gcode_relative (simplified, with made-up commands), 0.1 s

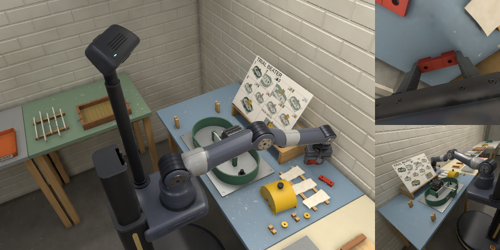R 750 -87 16, 8 15 -99, -87 49 0, 67. Base. Camera -169 -756 1212, 28 69 -67, 90 -44 -7

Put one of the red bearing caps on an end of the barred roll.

G91 G1 X0.1 Y0.4 Z0.5 A0.0 B0.0 C0.0 S57.1
